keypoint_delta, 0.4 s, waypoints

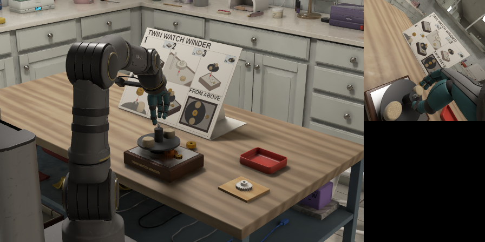R -62 592 1520, 0 100 0, 37 0 93, 37, tips 12 14 105, 20 64 106, 6 64 105. Base. Camera 732, 0 37 93, 100 0 0

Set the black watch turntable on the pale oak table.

R500511500502500505499500496t500503500i500497500m500498500 B500500500
